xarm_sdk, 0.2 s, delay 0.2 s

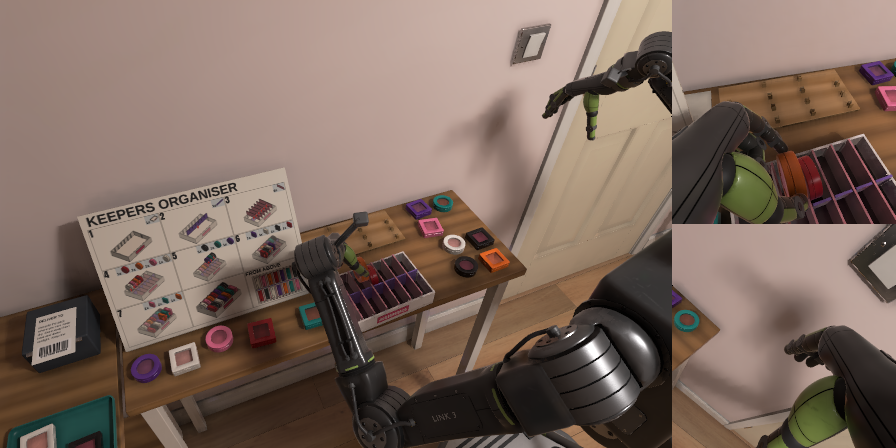R 450 -332 1077, 0 0 -100, 100 0 0, 96, tips 15 -12 123, 21 106 124, 4 106 125, -13 107 122, -28 104 102. L 500 225 884, -19 -56 -80, -98 15 13, 30, tips 15 -15 124, 15 -75 125, 7 -45 63, -10 -42 56, -22 -42 51. Base. Camera -24 613 1621, 61 -39 -69, -54 -84 -1
right.set_servo_cartesian([450.3, -332.5, 1077.4, -179.9, 0.0, 90.0])
right.set_gripper_position(850)
right.move_thumb(14.9, -11.9, 123.1)
right.move_index(21.1, 105.6, 124.2)
right.move_middle(3.9, 106.2, 125.3)
right.move_ring(-12.6, 106.7, 121.6)
right.move_little(-28.2, 104.3, 102.2)
left.set_servo_cartesian([500.1, 225.3, 884.3, 171.1, -35.5, -93.5])
left.set_gripper_position(263)
left.move_thumb(14.7, -14.9, 124.3)
left.move_index(14.8, -74.7, 125.4)
left.move_middle(6.5, -44.7, 63.1)
left.move_ring(-10.4, -42.5, 55.6)
left.move_little(-21.9, -41.6, 50.7)
base.move(0.0, 0.0, 0.0)

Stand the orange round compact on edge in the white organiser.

right.set_servo_cartesian([450.3, -332.3, 1077.5, -180.0, 0.0, 90.0])
left.set_servo_cartesian([501.0, 222.8, 880.8, 171.1, -35.4, -92.8])
left.set_gripper_position(136)
left.move_thumb(16.0, -27.1, 122.6)
left.move_index(16.0, -62.5, 123.4)
left.move_ring(-10.7, -42.8, 55.3)
left.move_little(-21.5, -41.6, 50.6)
base.move(0.1, -0.1, 0.0)
